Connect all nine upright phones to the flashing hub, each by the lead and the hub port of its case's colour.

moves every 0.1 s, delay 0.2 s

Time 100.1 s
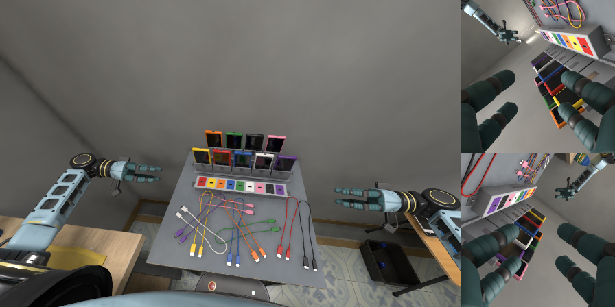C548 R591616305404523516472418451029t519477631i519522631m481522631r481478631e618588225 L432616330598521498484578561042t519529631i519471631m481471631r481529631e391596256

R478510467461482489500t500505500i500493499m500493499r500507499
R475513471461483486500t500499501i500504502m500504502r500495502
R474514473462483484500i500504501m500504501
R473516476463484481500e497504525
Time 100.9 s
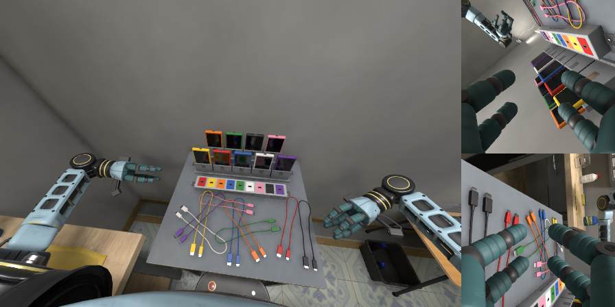C548 R575624285420538454451414515019t519482631i519518631m481518631r481482631e619585237 L432616330598521498484578561042t519529631i519471631m481471631r481529631e391596256

R477520487472486469500e488500542
R479520488474486468500e484500544
R481521489476485466500e480499546
R486523490478485464500e476498548
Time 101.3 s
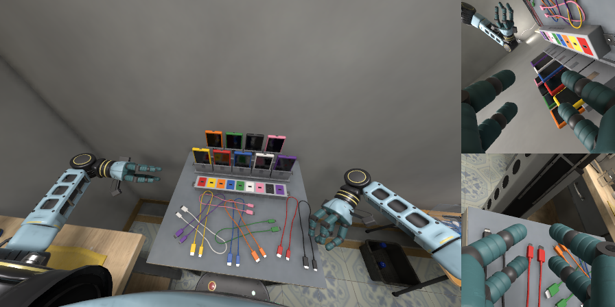C548 R567631280443539428423444530020t519482631i519518631m481518631r481482631e616585251 L432616330598521498484578561042t519529631i519471631m481471631r481529631e391596256

R491525490481485464500e474497545
R495526491487488471500e476498536
R498525492493492480500e480500526
R500518494497496490500e488500514
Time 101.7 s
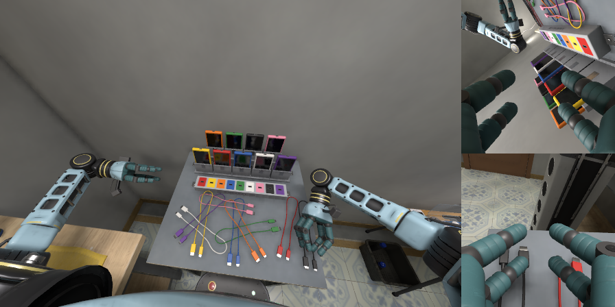C548 R563639276473535411404487524020t519482631i519518631m481518631r481482631e608585265 L432616330598521498484578561042t519529631i519471631m481471631r481529631e391596255

R501510496
hold
hold
hold
